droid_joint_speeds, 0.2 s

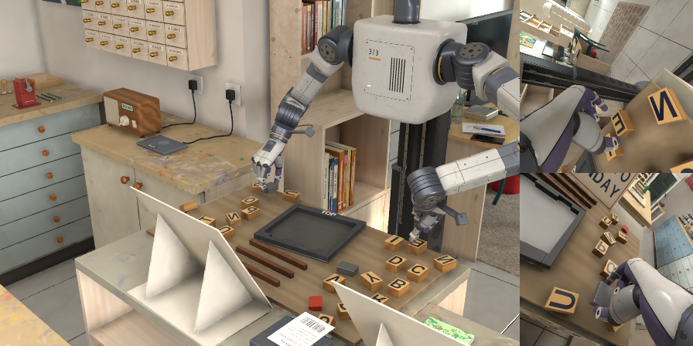R joints -18 42 -14 138 11 -74 40, 366 -243 58, 0 0 -100, 100 0 0, 24, tips 15 19 124, 15 74 125, 6 43 70, -10 40 62, -21 39 56. L joints 59 63 -86 105 110 -89 -150, 340 262 65, 0 -38 -93, 100 0 -1, 33, tips 15 -14 124, 15 -80 125, 6 -44 74, -10 -40 66, -21 -40 60. Torso joints 824. Base. Camera 1596 930 825, -65 -65 -39, -70 72 -2

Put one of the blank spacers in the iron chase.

[0.66, -0.40, -0.54, -0.04, -0.16, -0.51, -0.14, 0.90, 0.000, 0.000, 0.000, -0.001, -0.005, -0.001, 0.000, 0.000, -0.009, 0.000, 0.000, -0.009, 0.002, 0.003, -0.005, 0.00, 0.00, 0.00, -0.01, 0.00, 0.00, -0.01, 0.65, 0.000, 0.000, 0.000, 0.000, 0.000, 0.000, 0.000, 0.000, 0.000, 0.000, 0.000, 0.000, 0.000, 0.000, 0.000, 0.000, 0.000, 0.000, 0.00]
